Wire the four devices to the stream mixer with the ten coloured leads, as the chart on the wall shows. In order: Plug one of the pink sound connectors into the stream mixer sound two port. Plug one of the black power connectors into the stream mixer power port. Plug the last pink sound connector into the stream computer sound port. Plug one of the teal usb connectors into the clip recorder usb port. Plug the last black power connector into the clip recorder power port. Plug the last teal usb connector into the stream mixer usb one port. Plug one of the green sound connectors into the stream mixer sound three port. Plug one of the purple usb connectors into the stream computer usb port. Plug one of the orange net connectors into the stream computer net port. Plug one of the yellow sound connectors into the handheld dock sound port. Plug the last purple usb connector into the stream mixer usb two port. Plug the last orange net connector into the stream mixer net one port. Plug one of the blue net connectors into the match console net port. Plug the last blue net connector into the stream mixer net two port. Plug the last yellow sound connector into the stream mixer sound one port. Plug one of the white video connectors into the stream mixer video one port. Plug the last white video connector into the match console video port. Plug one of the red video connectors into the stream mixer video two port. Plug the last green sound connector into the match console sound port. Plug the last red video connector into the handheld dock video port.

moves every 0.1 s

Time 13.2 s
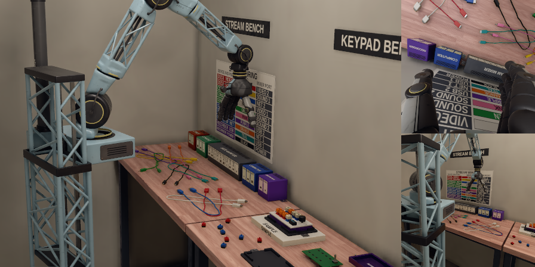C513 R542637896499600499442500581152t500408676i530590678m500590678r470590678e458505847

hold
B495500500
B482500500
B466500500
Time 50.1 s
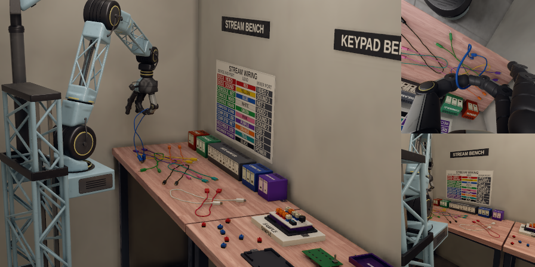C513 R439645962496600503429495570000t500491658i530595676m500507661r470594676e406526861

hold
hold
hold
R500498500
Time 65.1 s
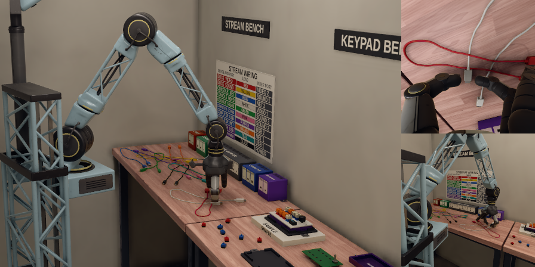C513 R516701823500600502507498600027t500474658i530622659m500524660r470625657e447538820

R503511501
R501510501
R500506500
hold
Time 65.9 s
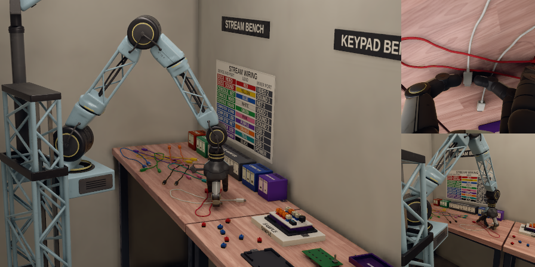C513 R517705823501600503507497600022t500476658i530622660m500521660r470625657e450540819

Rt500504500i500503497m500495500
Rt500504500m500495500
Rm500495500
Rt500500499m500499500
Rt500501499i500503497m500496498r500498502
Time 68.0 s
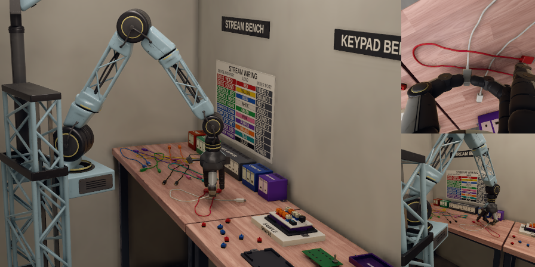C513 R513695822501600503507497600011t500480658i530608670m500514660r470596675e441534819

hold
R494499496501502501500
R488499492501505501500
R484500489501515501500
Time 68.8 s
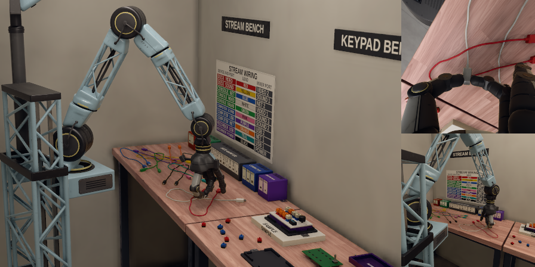C513 R504695816502600503558496582011t500480658i530608670m500514660r470595676e436532821

R484515490500523501500
R486518492500512500500
R491517494
R496514497
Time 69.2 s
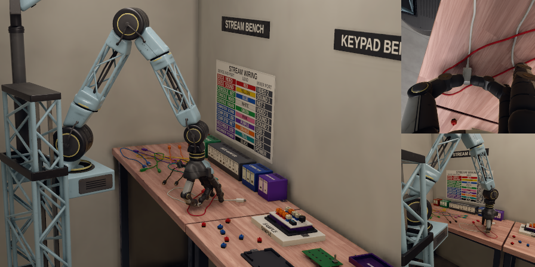C513 R499702813502600503570496572011t500480658i530608670m500514660r470595676e438533821

R499511499500500500500t500506497m500492496r500499501
R500506500t500502499m500497499r500499500
Rt500499500m500500499r500499500
Rm500501499r500499500
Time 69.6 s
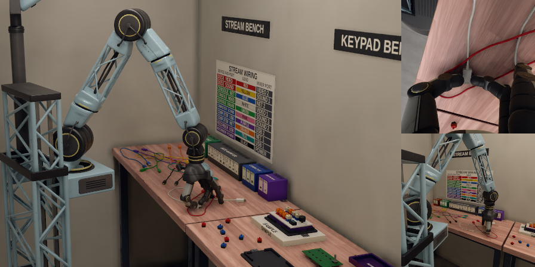C513 R499704813504600504570495571012t500479658i530609670m500515660r470596675e439534819

Rt500498500m500501500
Rm500502500
Rt500496500i500501500m500504500r500501500
Rt500497500m500505500
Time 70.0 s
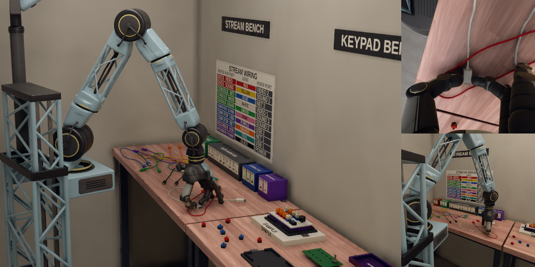C513 R499704813504600504570494571017t500477658i530609670m500518659r470597674e439534819

Rt500498500m500503500
hold
hold
Rr500499501
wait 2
R500494501
R501484503t500499500i500503498m500503500r500504498
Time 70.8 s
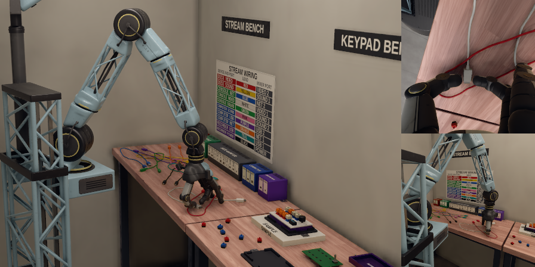C513 R499702813503600504570495571021t500475658i530609670m500520659r470598675e439533819

R504472510497499503500t500498500i500508494m500504500r500515491
R508467517496495504500i500507495r500517490
R512471526496481503500i500506496r500516489
R514480529497467502500i500505496r500512491
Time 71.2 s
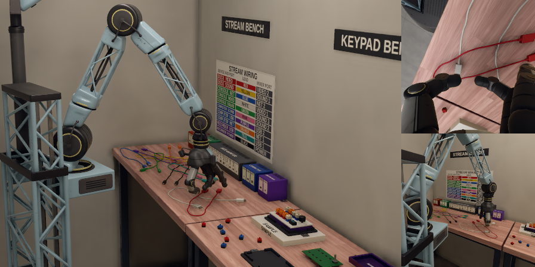C513 R501692819500600500561500579026t500474657i530615665m500523659r470614665e432530825

R514490529498458501500i500505496m500501501r500510493
R513497527499455500500i500505496
R512500525500454500500i500505496r500504497
R512500525500454500500i500505495
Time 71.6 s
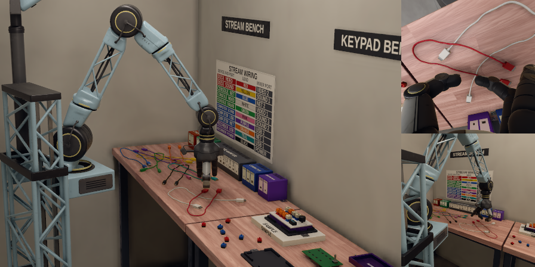C513 R508689832500600498495502600027t500474657i530620661m500524660r470624657e433530826

R512500526500455500500i500505496
R511501525500455500500i500505496
R511500525500455499500e509504498
R511500525500455499500i500503497e510505498
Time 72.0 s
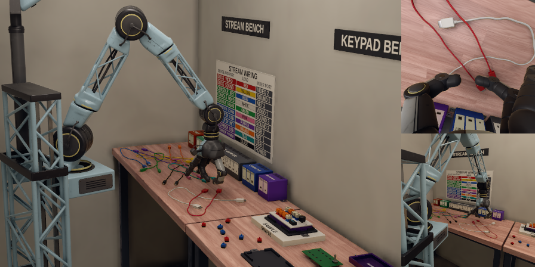C513 R513689842501600498435502576027t500473657i530624657m500524660r470625657e437532824

R512502527500455500500e513507496
R513505526500456500500
R513513526500466500500
R512520525501478500500
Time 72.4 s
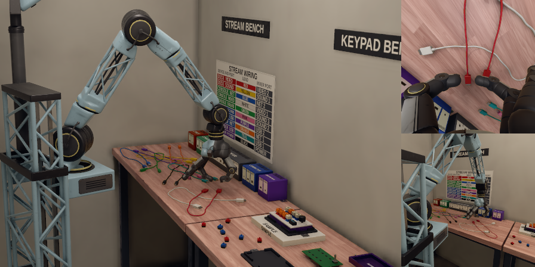C513 R518693853501600499405502530027t500473657i530625657m500524660r470625657e444536823

R509521520501489500500
R506515512
R501507505500500499500
R500503502
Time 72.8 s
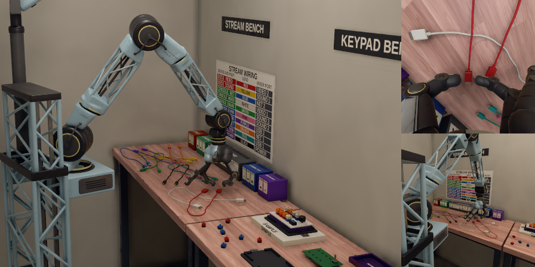C513 R520698857501600499403502524027t500473657i530625657m500524660r470625657e451541825

hold
hold
hold
R500501500502500501500
R500503500504500502500
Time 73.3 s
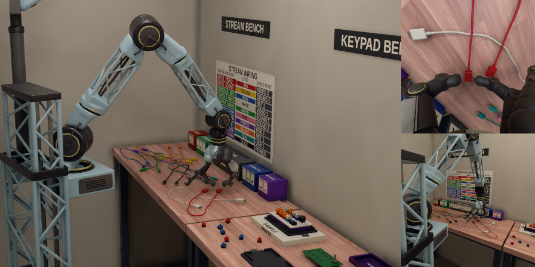C513 R520699858501600501403501524027t500473657i530625657m500524660r470625657e451541824

R500505499505500503500
R499506500507500503500
R499507501507500503500
R500508500506500503500
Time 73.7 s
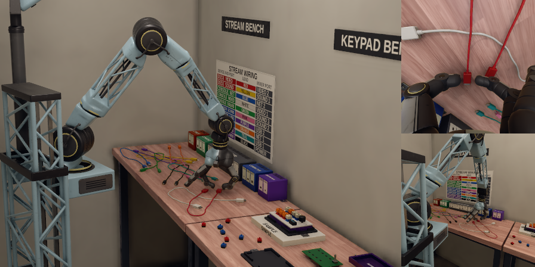C513 R520701858497600509403494524027t500473657i530625657m500524660r470625657e455544817

R500510501504499502500
R500511501
R500508500
hold
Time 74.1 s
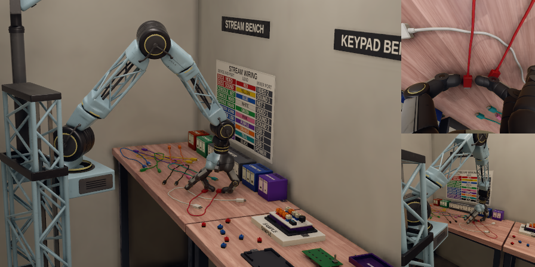C513 R520705858495599512403493523027t500473657i530625657m500524660r470625657e458547814

hold
Rt500502501m500498500
Rt500505501m500495500
Rt500505500m500495500
Rt500504500m500495500
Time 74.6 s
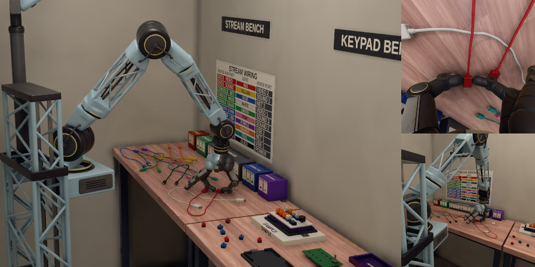C513 R520705858495599512403493523019t500477658i530625657m500520660r470625657e458547814

Rt500504500m500495500
Rm500495500
Rt500499499m500499499
Rt500505496i500496503m500490494r500498502
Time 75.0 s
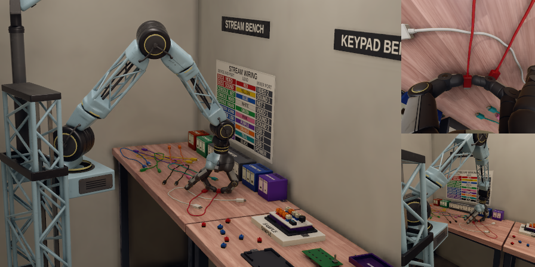C513 R520705858495599512403493523015t500478658i530625657m500517661r470625657e458547814

Rt500511492i500493506m500480487r500494505
Rt500516490i500493506m500474483r500492507
R500498500t500515491i500492506m500476485r500492506
R500492500t500517491i500492506m500475485r500492506
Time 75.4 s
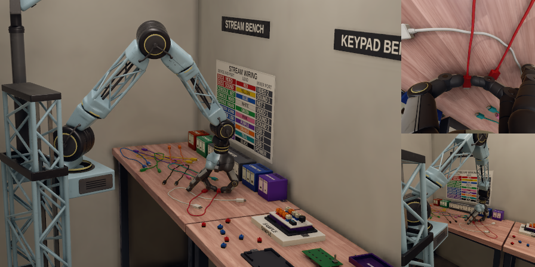C513 R520704858495599512403493523012t500480657i530616664m500515659r470616664e458546814

R500485500i500492506r500492506
R499478500i500492505r500492505
R500475500i500492505r500492505
R500478500i500492505m500474483r500494504
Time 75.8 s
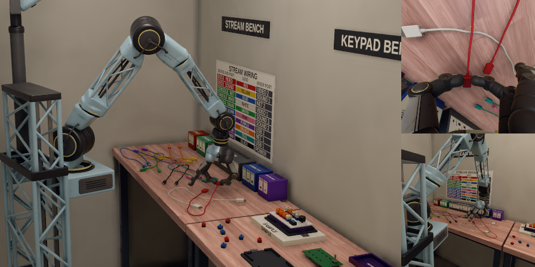C513 R520695858496599512403493523012t500480658i530606671m500515660r470606671e453543814

R500483500i500492505r500493504
R499491500500500501500i500492504
Ri500495502r500497501
Ri500497501r500497501
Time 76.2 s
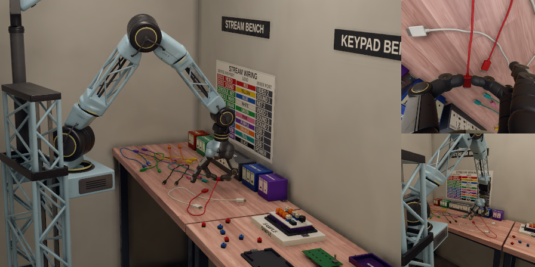C513 R520692858495599512403492523012t500480658i530597675m500515660r470600674e450541814

Ri500497501r500497501
R501500499r500495502
R504500495500501498500
R508500489499502496500
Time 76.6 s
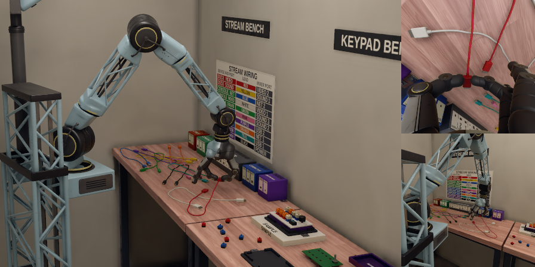C513 R521692857497599512403494524012t500480658i530595676m500515660r470596676e450541813

R516499478499506495500
R524500468499512495500
R531501459499519496500
R534500457499523498500
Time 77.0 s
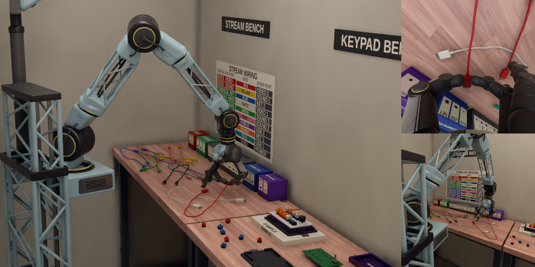C513 R531692843505599510410500543012t500480658i530595676m500515660r470596676e450541811

R536499456499525499500
R536500454500525500500
R535501454500525500500e514511496
R535503455500524500500
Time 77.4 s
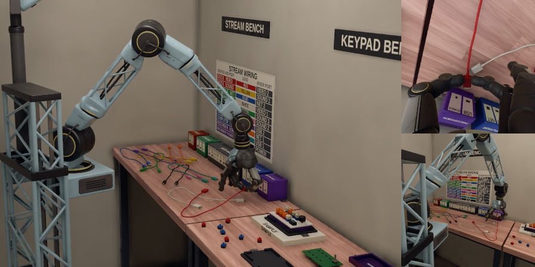C513 R546692824507599508431499572012t500480658i530595676m500515660r470596676e455545808

R532509460499520499500
R527517465499514499500
R519520476500507499500
R512520486
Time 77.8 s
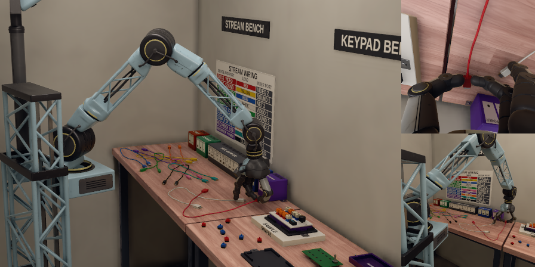C513 R556699811509599507444499583012t500480658i530595676m500515660r470595676e462552805

R505517494
R501515498499500500500t500513493m500480489
R500512501t500504498i500494503m500493497
Rt500499500m500499500
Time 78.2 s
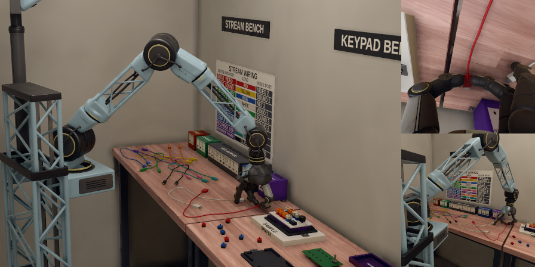C513 R556703810506599508444497583012t500480658i530600673m500515660r470595676e466556802

Rm500501500
Rt500499500
Rt500498500m500502500
Rt500496500m500503500
